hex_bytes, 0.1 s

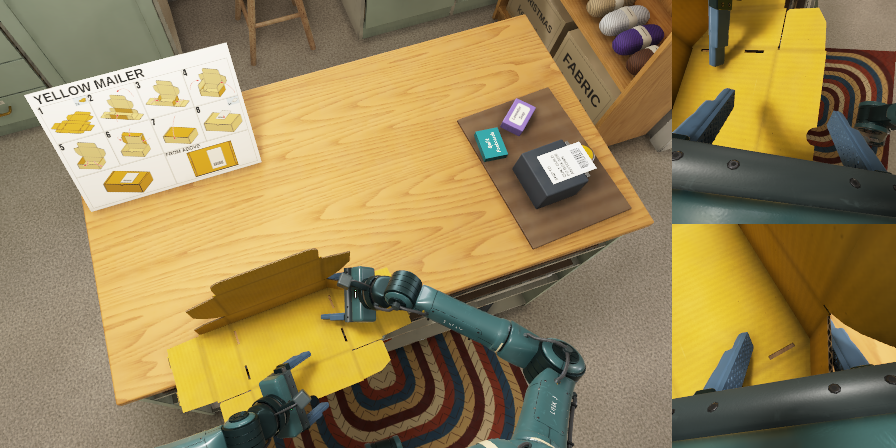R -18 1115 288, -70 70 11, -2 -17 98, 70. L -46 1094 110, 52 70 49, 34 36 -87, 98. Base. Camera 1139, 0 92 38, 100 0 0

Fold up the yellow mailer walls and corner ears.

8008008008008008005D17A77F78688008008001B2800800800
